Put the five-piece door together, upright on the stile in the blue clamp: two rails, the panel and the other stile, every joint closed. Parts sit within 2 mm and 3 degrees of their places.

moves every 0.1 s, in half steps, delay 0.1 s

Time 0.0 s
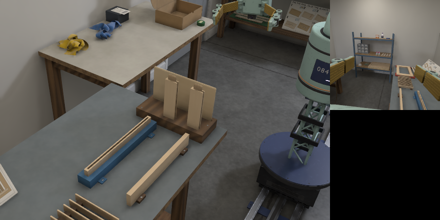C536 R571623553461509408409509540176e642505646

hold
B504500500
B514500500
B527500500
B540500500
B550500500
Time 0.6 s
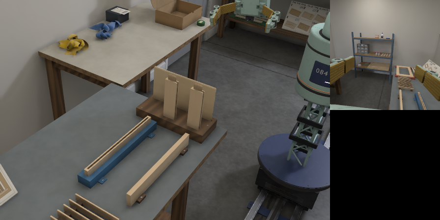C536 R567623546461509408409509540176e639505642

B556500500
B558500500
B557500500
B553500500
B545500500
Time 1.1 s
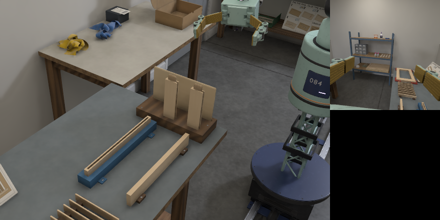C536 R550623521461509408409509540176e623505617

B534500500
B521500500
hold
hold
R501498503 B500500500
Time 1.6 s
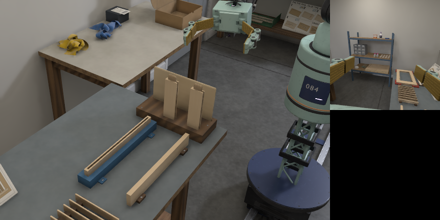C536 R543623510461509408409509540176e614505604

hold
hold
R502498501e509504504
Re519504507
Re521508508
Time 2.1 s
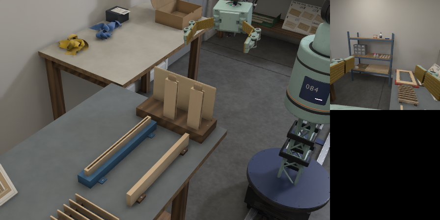C536 R543623510461509408409509540176e615505604

Re522508510
Re525510512
R500498500e529512513
Re531514514
R500498500e535516515
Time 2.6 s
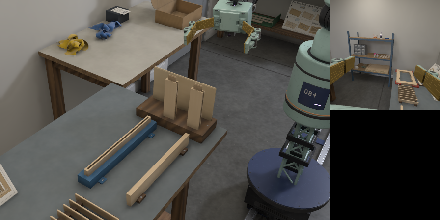C536 R543623510461509408409509540176e621508606

Re537518516
Re537520516
Re537520516
Re537522516
Re537522516
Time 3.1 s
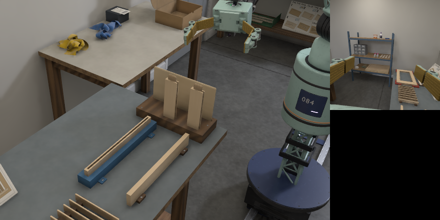C536 R543623510461509408409509540176e630513610

Re535524515
Re535524515
Re535526515
Re535526515
Re533528515
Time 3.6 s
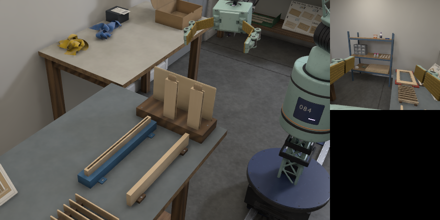C536 R543623510461509408409509540176e640520614

Re531528514
R500500500e532528512
Re528526511
Re522522508
Re517516506
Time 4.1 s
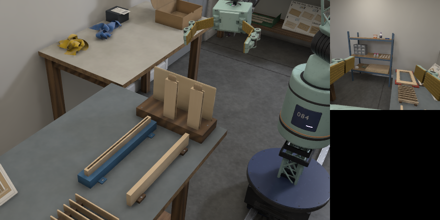C536 R543623510461509408409509540176e648527618

R500502500e511512504
Re507510503
R500502500
hold
hold
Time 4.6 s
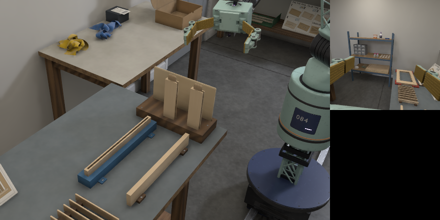C536 R543623510461509408409509540176e651530619

R500510511506500507460
R500520523512498513460
R499528538520494516460
R498536544526488516500
R500536545529482513500
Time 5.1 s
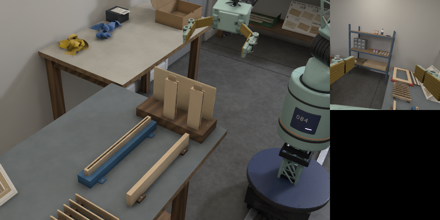C536 R543628516462514408407496537176e651530621

R502536541531478508500
R500532539535476504460
R499528536535476503460
R499526532535478503460
R499526530535480503460
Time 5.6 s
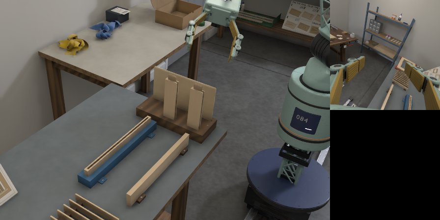C536 R543636526479537410403481514120e649530626

R500524528535482503460
R498524527535482503460
R500522523537484503460
R500522523538486506500
R502520522538488506500
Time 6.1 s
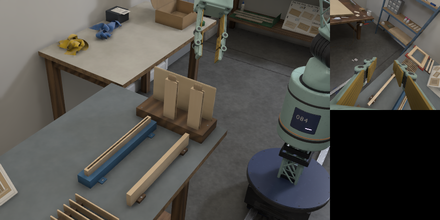C536 R543643534492564423403477491048e649530626

R500522522538488508500
R500520522538490508500
R500520522540490508500
R500522522539490510500
R500522522538492512500
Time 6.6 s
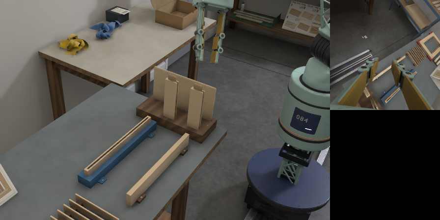C536 R543648540493585448407476473044e651530622

R502522522538492512500
R503522520537492514500
R500524522537492514500
R502524522537490514500
R500526523537490516500
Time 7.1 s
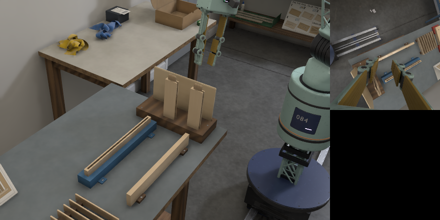C536 R543654547485596476413476458044e653530617

R502530524537490516500
R503530525536488518500
R502532524534484517500
R503532527535482515500
R502536529533482515500
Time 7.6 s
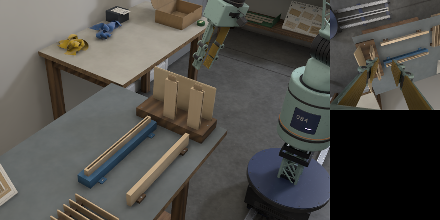C536 R543662554472596503422479440044e655530611

R502542529532480512500
R503546533531476508500
R502550535529474502500
R504548534524474498500
R503540527518480496500
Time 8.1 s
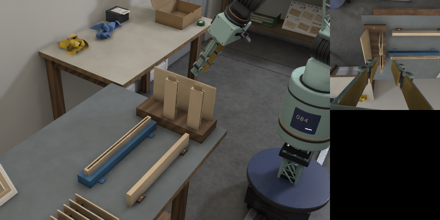C536 R542673563463590521439493421044e653532605

R503532520512486496500
R502518511
R502506505503498499500
hold
hold
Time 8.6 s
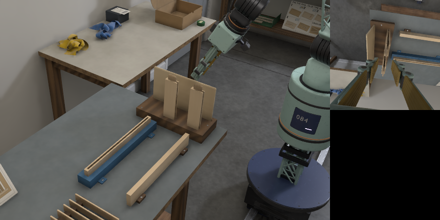C536 R543678566462589524446500416044e651533603

R497522501
R494548500500502500500
R492574499
R498588499
R500596500
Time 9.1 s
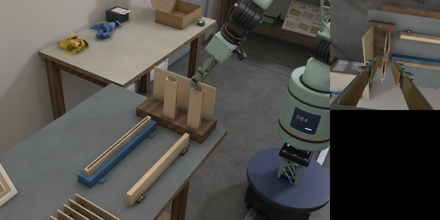C536 R541690566463589525445500416044e645536599

R500598500
R502592501
R503580499
R503562499
R502542501498500499500
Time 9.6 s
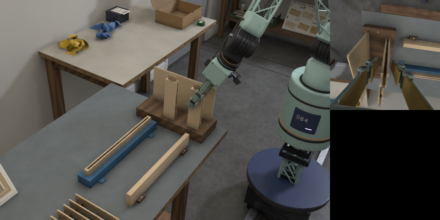C536 R542714566463589525445501416044e632544589

R502520501
hold
hold
R500500500498500499460
R500502500500500500460
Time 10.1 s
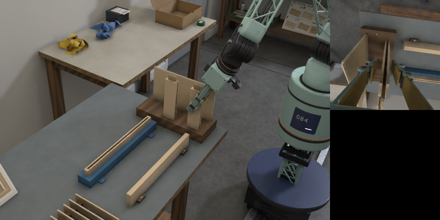C536 R542718566463590525445500416044e629547587

R500500500500500500460
R500500500500500500460
R499500502500500500469
hold
hold
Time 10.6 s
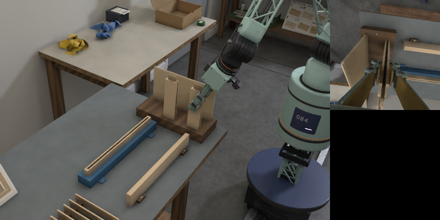C536 R542718566463590524445500416017e629547587

R500500500
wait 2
R500492500
R500480500
R500466500
R496454499500498500500
R483446487500492500500
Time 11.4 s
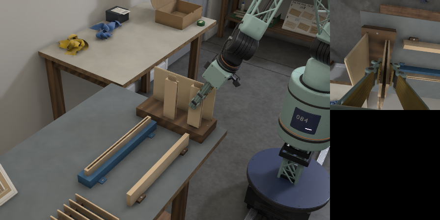C536 R542714566463590524445500416017e631545589

R465446474500484500500
R442468461500476500500
R427488451500468500500
R420498444499464502500
R420496444499462504500
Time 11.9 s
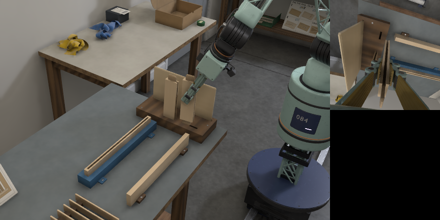C536 R531704559461590518460501408017e631544591

R420494444496462505500
R420496446496462505500
R419498444496462505500
R420496444496462505500
R420496446497462503500
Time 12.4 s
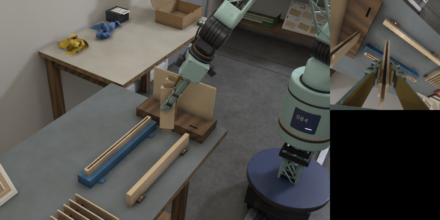C536 R510703544458590504493501400017e621550589

R420496444497462503500
R419498444496462505500
R420498446496464505500
R420496446496464505500
R421498444497462503500
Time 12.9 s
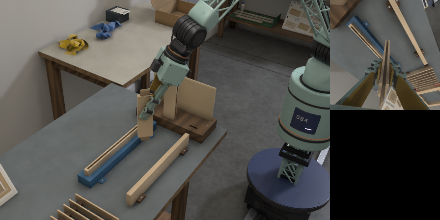C536 R489703529459591490526501404017e608560586

R420498444497462503500
R420500444495462502500
R420498444494462504500
R420498444494464504500
R420498444494464504500
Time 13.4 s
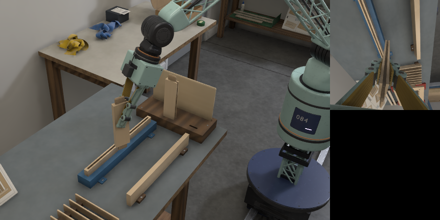C536 R468702514466591477558501418017e592575583

R421500443494464504500
R424500446494466504500
R429502450494468504500
R448514463494476504500
R469526475494486504500
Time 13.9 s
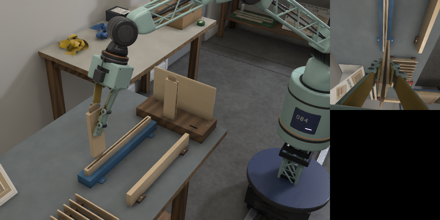C536 R448701501475591467580500440017e573600579

R485520488
R494508498
R501502503499500502500
hold
hold
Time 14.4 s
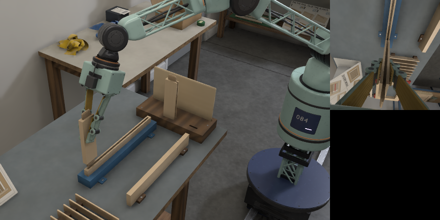C536 R444705497476590463584500446017e569607578

R500502500
R502506501
R502508501
R500510500
R500510500
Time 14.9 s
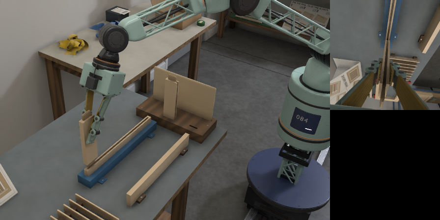C536 R444706497476590463584500446017e569607578

R500512500
R500512500
R500512500
R500516500
R500516500
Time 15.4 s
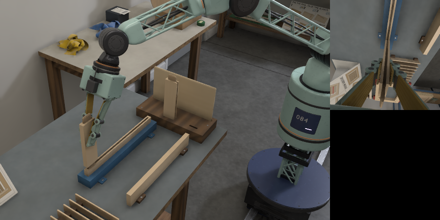C536 R444709497476590463584500446017e569608578

R500516500
R502512501
R500510500
R500510500
R500508500
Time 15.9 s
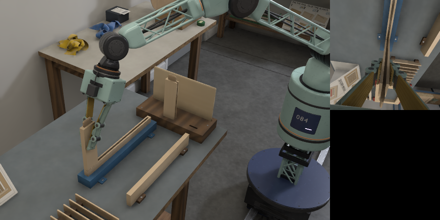C536 R444713497476590463584500446017e568609577

hold
hold
R500508500500500500523
hold
hold
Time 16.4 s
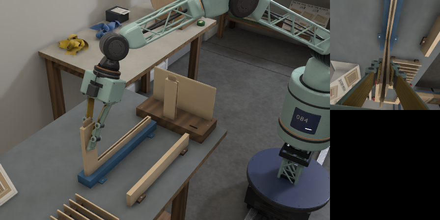C536 R444713497476589463584500446017e568609578

hold
hold
hold
R505492508
R515478523
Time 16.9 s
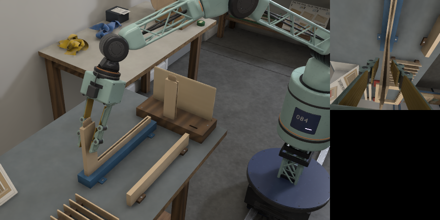C536 R444714497476590463584500446040e568609577

R528460540
R537450555
R548448565501500498540
R557454571501500496540
R564462575504498495540
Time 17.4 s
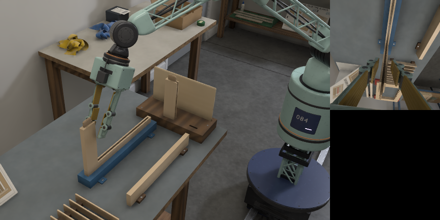C536 R453703510474589462584501445041e579587588

R566470574504498495536
R566476574
R567476577
R567476577
R569474573
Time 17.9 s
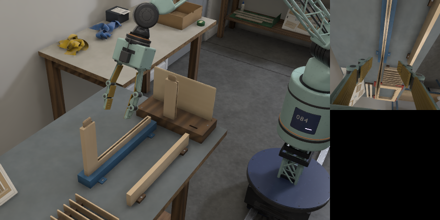C536 R469696529474589462584501445082e590570598

R566476574
R566476574505500493500
R566476574
R568476575
R568476575
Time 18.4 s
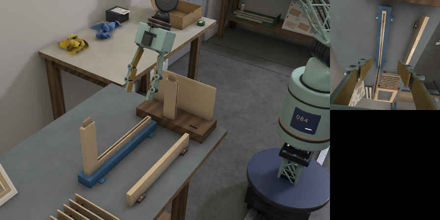C536 R487690549474589463584501445082e606554610

R566474574504498495500
R566476574
R566476574
R564476573
R561476570
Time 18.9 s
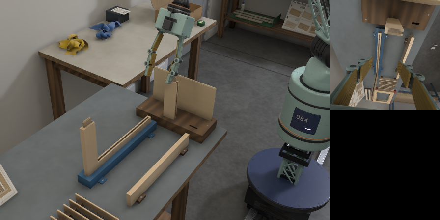C536 R505683569475590463584501445082e622542622

R549490557
R533508538
R514518518505498493500
R504512506
R500504500
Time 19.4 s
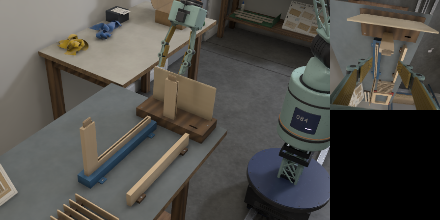C536 R516682582476590464584500446082e631537628

R501500498501500498500
hold
hold
R499520502
R499544502
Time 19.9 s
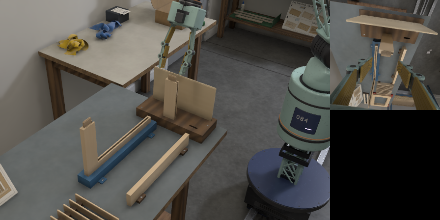C536 R516683582478591465584500446082e630537628

R498568499
R500580500
R500588500
R502590501
R502582501
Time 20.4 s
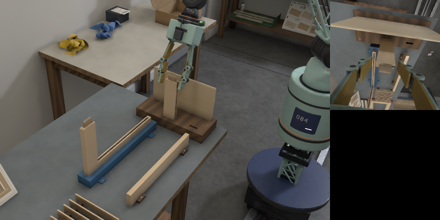C536 R516703582478591464584499446082e620543626

R501572503
R499552502
R500536500
R502518501
hold
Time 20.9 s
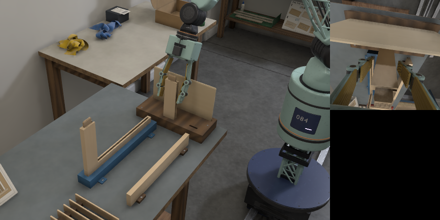C536 R516718582478591464584499446082e609549624

hold
R500500500500500500460
R500500500500500500460
R500500500500500500460
R500500500500500500460
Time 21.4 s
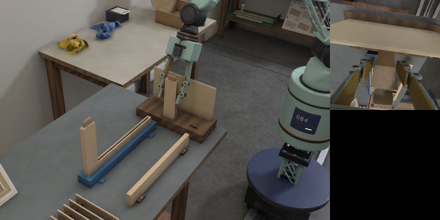C536 R516718582478591464584499446066e609550624

R500500500500500500460
R500500500500500500490
R500500500500500500490
R500500500500500500490
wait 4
R500492500
R500482500
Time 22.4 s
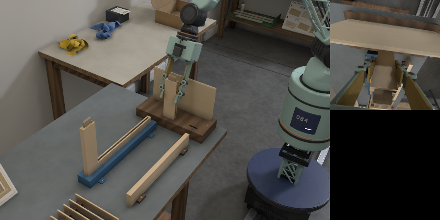C536 R516718582478591464584499446055e609550624

R500466500
R498454499500502500500
R494444498500510500500
R489444496500520500500
R482462491502528501500
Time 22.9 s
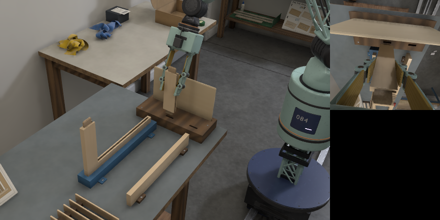C536 R516707582476591465581499442055e615545625

R479482488502534501500
R477494487500538500500
R476492489499538502500
R478490490499536502500
R482492491502534501500
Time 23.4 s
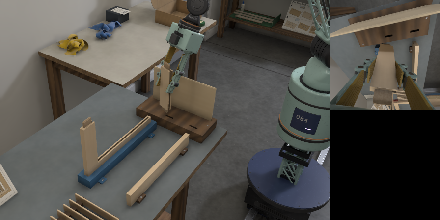C536 R510702579466591475558499419055e620543621

R484494492502532501500
R484494492501530503500
R483496494499530502500
R483494494500530500500
R481494493502530501500
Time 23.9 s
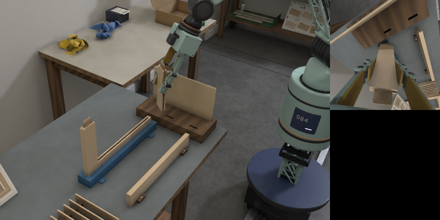C536 R505701577461591485533499406055e621543615

R482494491502530501500
R482494491501532503500
R482492491499532502500
R482492491500536500500
R478492492502538501500
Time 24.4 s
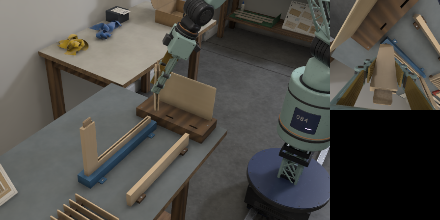C536 R501699575458591497505499400055e620545609

R478494490502538501500
R478494490501540503500
R478492490501540503500
R478492490502538501500
R478494490502536501500
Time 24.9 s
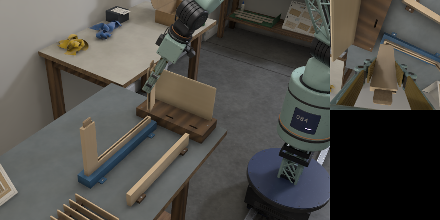C536 R495697572461591513469500405055e615550602

R480496490499536502500
R486508492499528502500
R491520496501516503500
R496518499501506503500
R498506499
